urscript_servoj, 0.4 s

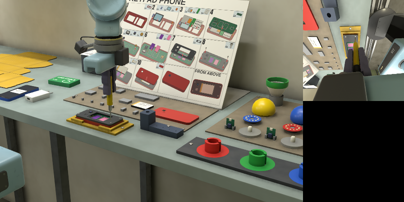R joints 5 22 -25 127 6 40 27, 405 -165 103, -1 0 -100, -98 -19 1, 12. Torso joints 525. Base. Camera -332 -830 421, 76 56 -34, 59 -81 -2
servoj([0.0877, 0.3898, -0.4340, 2.2177, 0.1052, 0.6924, 0.4686])
rq_move(214)
set_torso([0.525])
set_base([0.000, 0.000, 0.0000])

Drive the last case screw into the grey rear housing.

servoj([0.2893, 0.3584, -0.1803, 2.2323, -0.0561, 0.6618, -0.2648])
rq_move(255)
